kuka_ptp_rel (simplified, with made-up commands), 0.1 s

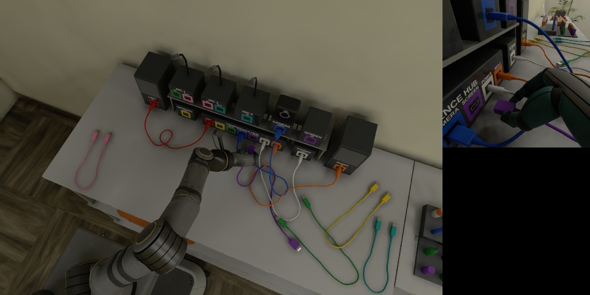R joints -124 -48 -130 101 63 -50 -11, 596 -234 35, 70 -4 -72, -5 -100 0, 7, tips 13 25 104, 13 52 105, 6 38 52. Torso joints 494. Base. Camera 162 -315 1000, 39 17 -91, 37 -93 -1

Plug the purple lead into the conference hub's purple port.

PTP_REL {A1 0.11, A2 -0.42, A3 0.28, A4 -0.40, A5 -0.10, A6 -0.14, A7 -0.39}
GRIP(0.0)
